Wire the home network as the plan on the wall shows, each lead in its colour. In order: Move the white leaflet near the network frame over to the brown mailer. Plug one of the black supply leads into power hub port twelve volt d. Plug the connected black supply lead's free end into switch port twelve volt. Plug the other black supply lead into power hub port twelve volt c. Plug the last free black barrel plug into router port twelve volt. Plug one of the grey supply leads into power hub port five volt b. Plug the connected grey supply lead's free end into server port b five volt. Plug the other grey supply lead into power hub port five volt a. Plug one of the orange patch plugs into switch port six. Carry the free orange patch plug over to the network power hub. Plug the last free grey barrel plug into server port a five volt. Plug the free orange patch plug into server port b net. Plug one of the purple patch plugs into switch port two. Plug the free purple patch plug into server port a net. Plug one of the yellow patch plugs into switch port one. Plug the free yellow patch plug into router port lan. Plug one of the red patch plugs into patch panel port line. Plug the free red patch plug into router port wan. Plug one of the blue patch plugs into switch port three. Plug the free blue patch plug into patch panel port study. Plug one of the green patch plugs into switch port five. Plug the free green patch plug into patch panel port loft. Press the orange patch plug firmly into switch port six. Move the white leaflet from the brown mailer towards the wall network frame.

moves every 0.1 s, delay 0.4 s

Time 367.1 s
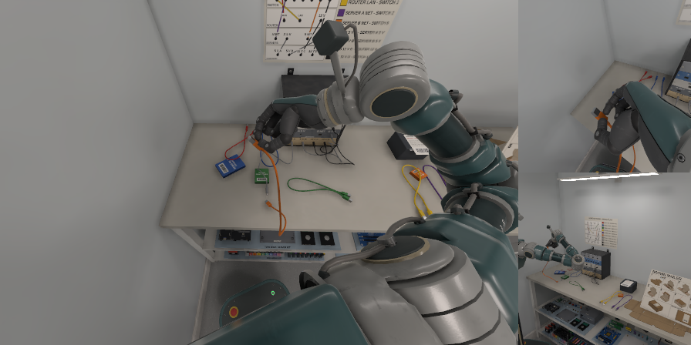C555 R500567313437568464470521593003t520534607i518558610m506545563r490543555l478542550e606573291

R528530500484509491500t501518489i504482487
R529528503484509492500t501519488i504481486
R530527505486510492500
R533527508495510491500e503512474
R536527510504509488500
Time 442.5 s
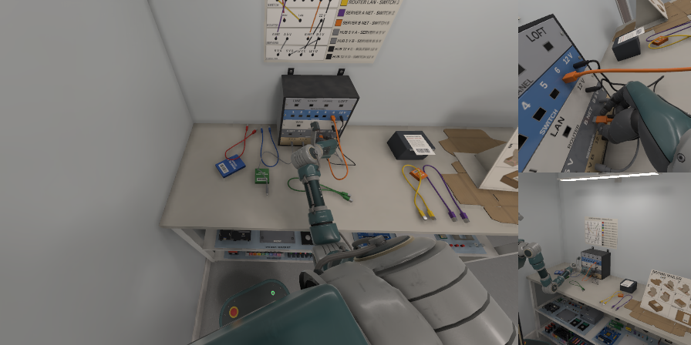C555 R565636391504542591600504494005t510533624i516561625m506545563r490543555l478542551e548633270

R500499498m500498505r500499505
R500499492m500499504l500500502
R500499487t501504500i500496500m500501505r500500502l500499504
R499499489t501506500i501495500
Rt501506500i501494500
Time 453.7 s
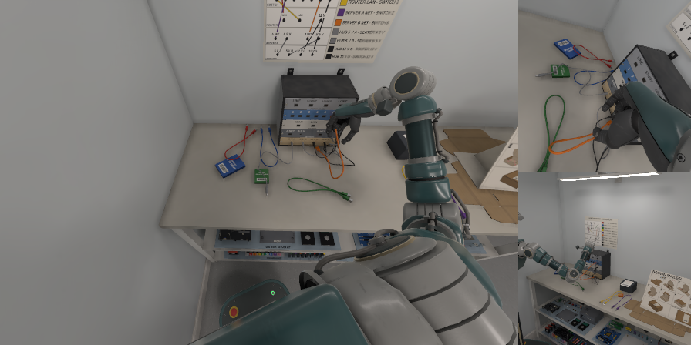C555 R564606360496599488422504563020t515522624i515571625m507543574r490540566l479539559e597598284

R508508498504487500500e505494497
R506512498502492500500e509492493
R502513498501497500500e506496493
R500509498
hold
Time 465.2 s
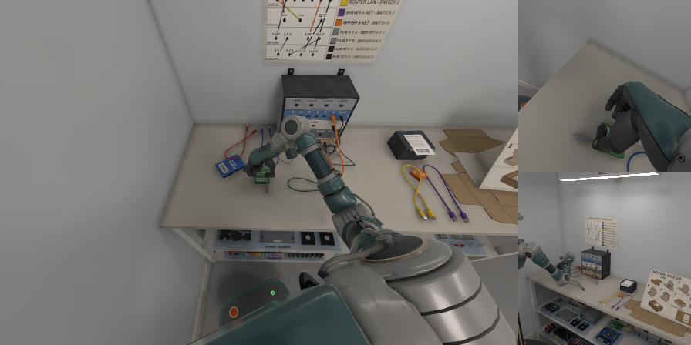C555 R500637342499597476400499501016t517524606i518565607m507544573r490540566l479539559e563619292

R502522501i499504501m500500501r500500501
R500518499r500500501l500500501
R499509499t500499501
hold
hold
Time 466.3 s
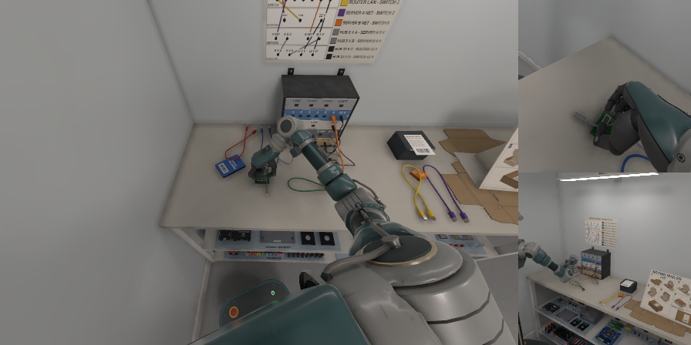C555 R503648347504597478402499478012t517528607i517566608m506544574r490540566l479539560e566613298

R502512493500502500500l500500501
R500509498t500497501
R499507499
hold
hold
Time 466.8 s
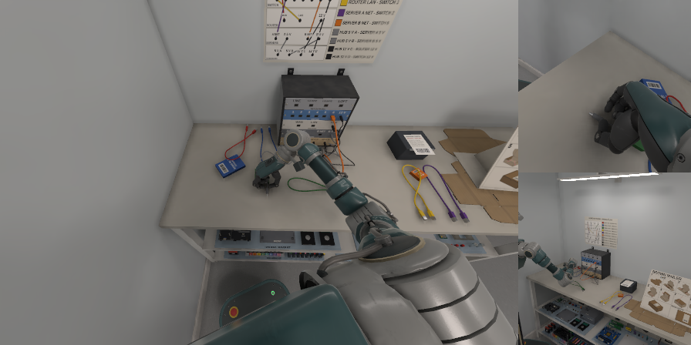C555 R506654339503597476401500489006t518532606i518562607m506543573r490540565l479539559e572616289

hold
R500500498498504500500
R500500497496508500500
R500501495495509500500
R500501495496508499500
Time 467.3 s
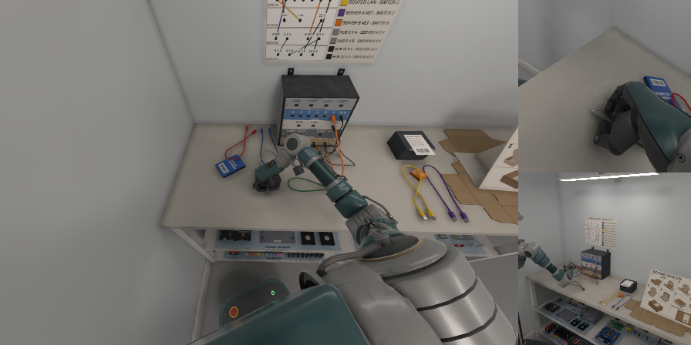C555 R506657338502597476401500489010t518529607i518564607m506543574r490540566l479539560e572617288

R500501497497506499500
R500501498
hold
hold
hold
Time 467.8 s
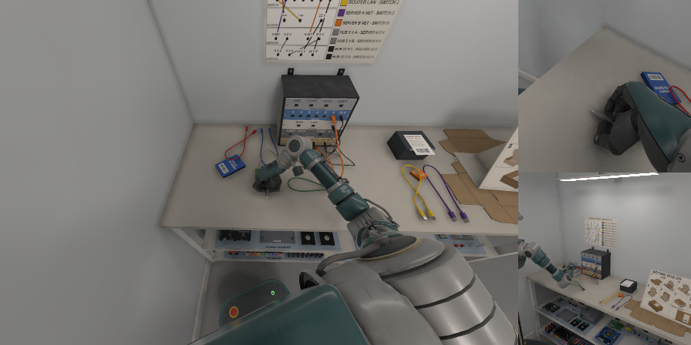C555 R506657337500596470400499500010t518529607i518564607m506543574r490540566l479539560e573618286

Rt500503500i500498501
Rt500505500i500496501
Ri500495500
Rt500503500i501494500
Ri501494500
Rt500502500i501495500
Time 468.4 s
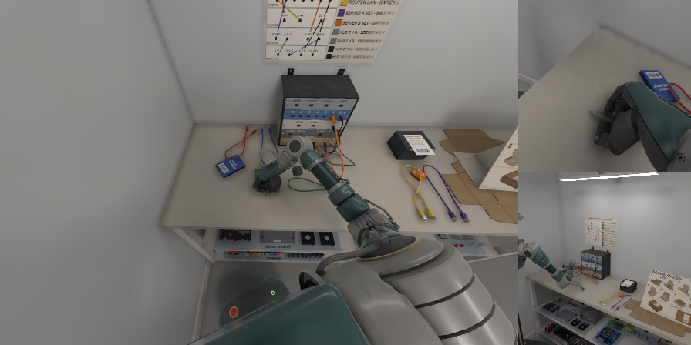C555 R506657337499595469400500502008t518531607i518563608m506543574r490540566l479539560e573618286

Rt500498499i500499499
Rt500502498i500496497m500500499r500500499l500500499
R501500499t501505498i501494497m500500497r500500497l501500497
R501496499t500505498
R500490499m500500497r500500497l501500497
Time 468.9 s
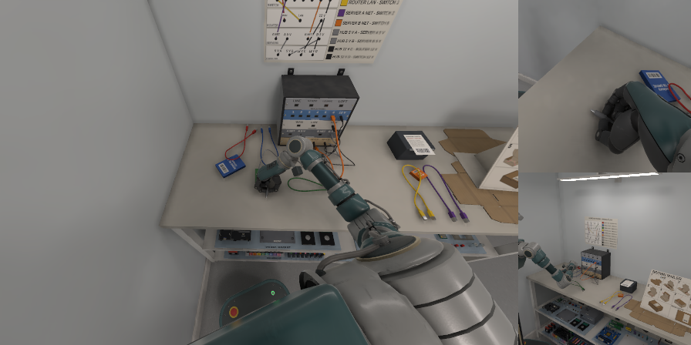C555 R506657337499595469400500502000t518534607i519556609m506543574r490540566l479539560e573618286

R498485500m500500497r500500497l501500497
R497484500t500502499i500497498m500500497r500500497
R497486501i500497499m500500497l500501498
R497488501r500501499
R498493500
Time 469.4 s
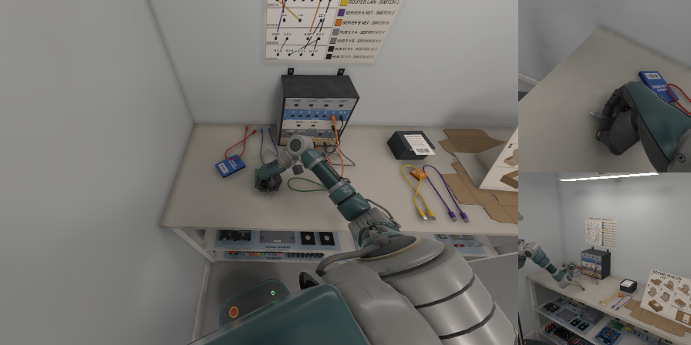C555 R506655337499595469400500502000t517535606i519554608m506543570r490540563l479539556e574618286

hold
Rm500500501l500500501
hold
R500499499500501500500t501504499i501496498
R498496501500507500500t501505498i501494497m500501499r499501499l500501499
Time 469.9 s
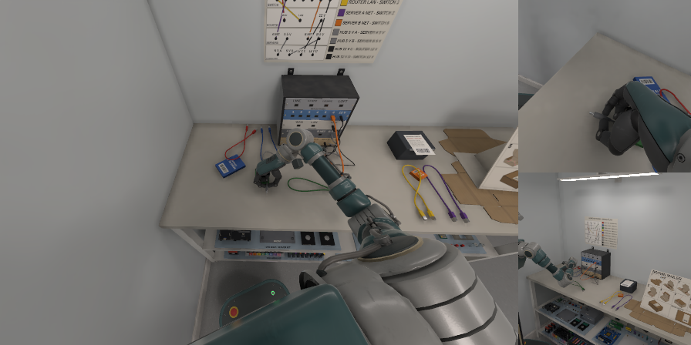C555 R506649338499595469400500502000t517535606i519554608m506543567r490541560l479540554e573616288

R496492503500514500500m500501498r500501498l500501498
R493489505500519499500t501506498m500500497r500501497
R491487507501520499500m500500497l500501498
R490487508501520499500m500501498r500501498
R490487508500520499500
R490487508500520499500
R490487509500520499500e492506498
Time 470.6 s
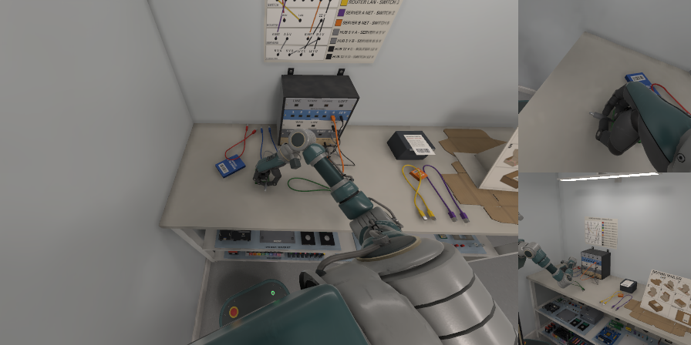C555 R504647339495595469402501519000t517535606i519554608m506544565r490542558l478541553e574617286

R492487509500519499500
R492488509500519499500
R494488510500520499500
R494489511500520499500
R496489513501520501500
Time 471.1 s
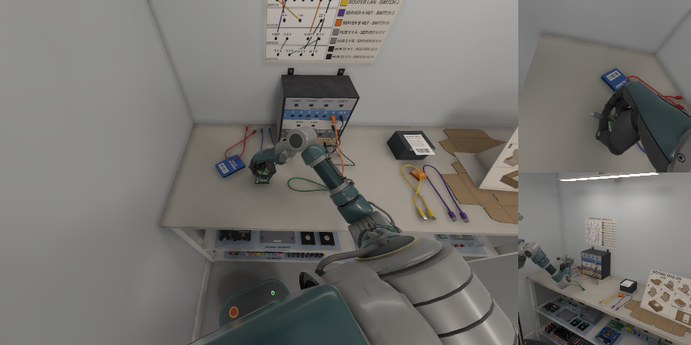C555 R499640344486595473414503552000t518535606i519554609m506545563r490543556l478542552e573619284

R497489514503519503500
R499489515504519504500
R500490516505519504500
R502491517505519504500
R504491518505518503500
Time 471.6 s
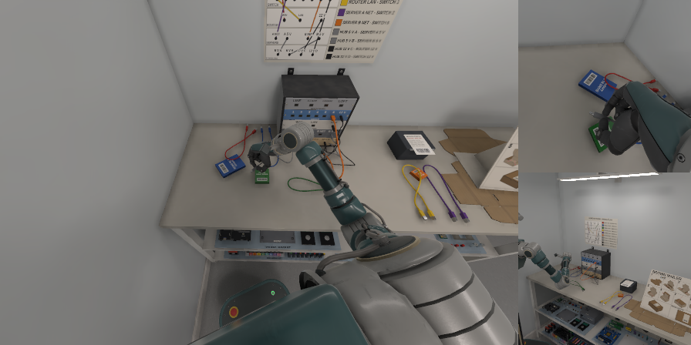C555 R496634351478595479437503578000t518535606i519554609m506545563r490543556l478542552e569621284

R506492517506518502500
R508493516506519502500
R510495513505519502500i501493496m500500499l500500499
R512496510505519501500i501494497
R512497507504520501500
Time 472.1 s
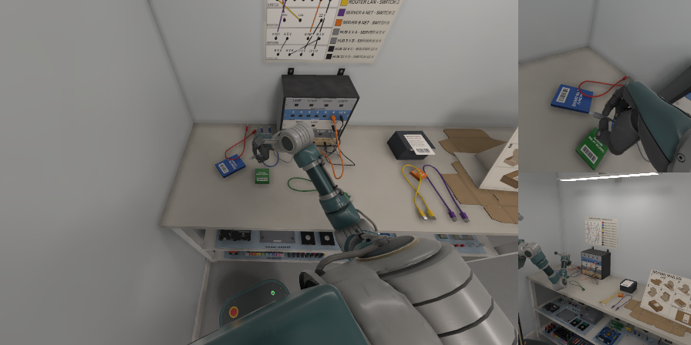C555 R496629360467594495467493594000t518535606i519554609m506545563r490543556l478542552e564625281

R512498505503520501500i501493496
R513499504503520502500t501508496i502492495
R515500503503519501500t500506497i501494496r499501499
R517500502502519501500
R518500501502520501500
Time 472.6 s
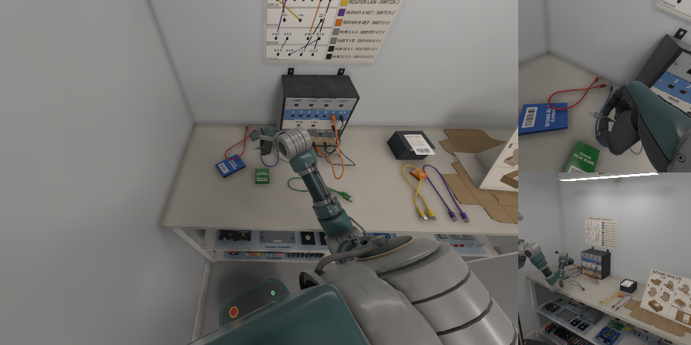C555 R502627368466593515500485599000t518535606i519554609m506545562r490543556l478542551e558628277

R519500501503520501500
R518500501503520500500t501507497i501493496e491502495
R517500501503520500500t501506497i501494496e498500500
R516501501503520500500e497500502
R515501500502519500500e500499505
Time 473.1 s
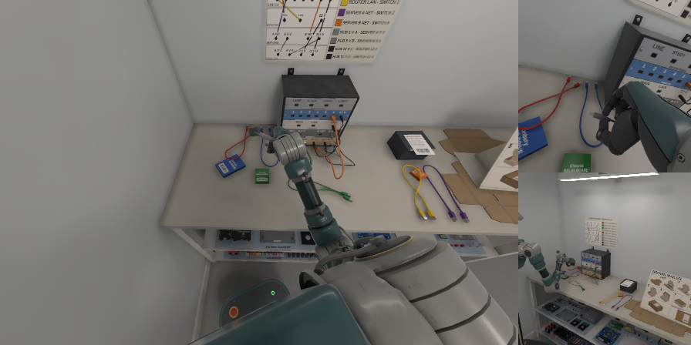C555 R510627371471591530534481592000t517535606i519554609m506545562r489543556l478542551e550632272

R514501500502519500500e498498506
R515502500502520499500e493499505
R516503499501521499500e495498507
R517504498501521499500e500497511
R518504497500521498500e497497510
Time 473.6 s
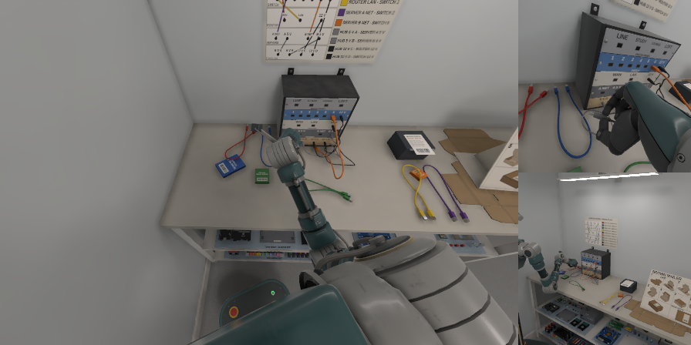C555 R519627373482589542564478574000t517535606i519554609m506545562r489543556l478542551e548633271

R517505497500520497500e489499509
R515505497499520497500e485499508
R511505496499516497500
R508503497499513497500
R506503497499511497500
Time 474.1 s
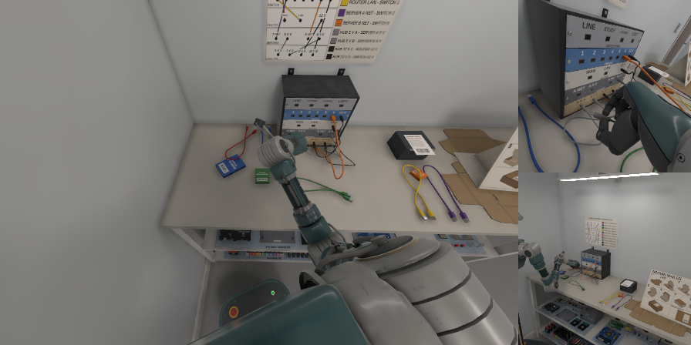C555 R529629373500588547586475545000t517535606i519554609m506545562r489543556l478542551e546632275

R506502498499510498500
R505502498499510498500
R504502498499510497500
R503501498499510497500
R504502499499510497500
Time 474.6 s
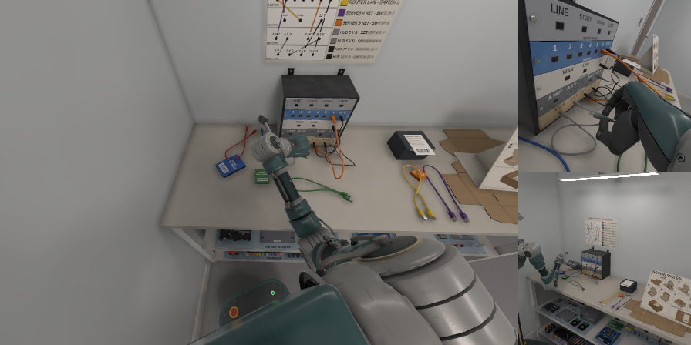C555 R536632372517588543594471521000t517535606i519554609m506545562r489543556l478542551e540631278

R508505503499509498500
R512508507498508498500
R513510512497505499500
R510509515497502499500
R507508514
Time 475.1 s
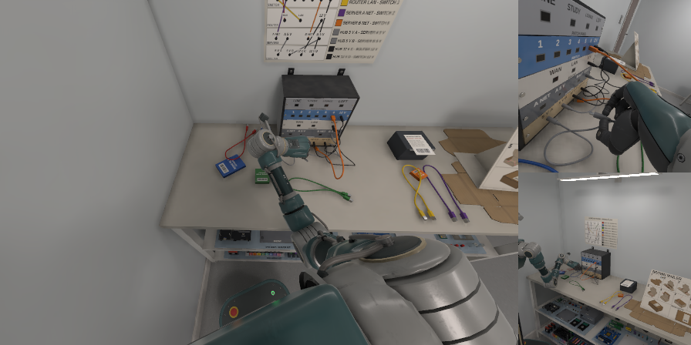C555 R539633371528588538594468505000t517535606i519554609m506545562r489543556l478542551e535630282

R505506510499500500500
R502503505
hold
hold
hold
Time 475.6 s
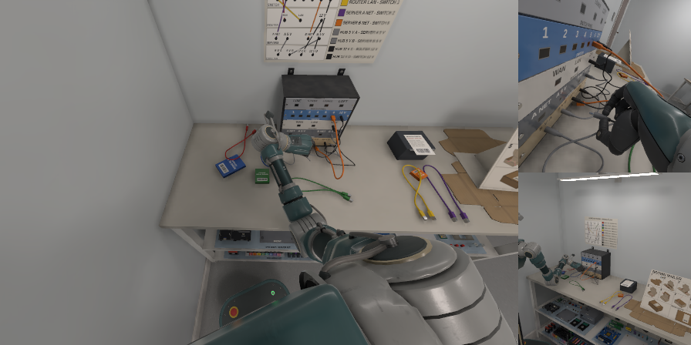C555 R544638377533589532594465499000t517535606i519554609m506545562r489543556l478542551e534627287

R500499502502500500500
R500499506503499500500
R500499509504499500500
R500499510504498500500
R500499511505498500500
R500499512505498500500
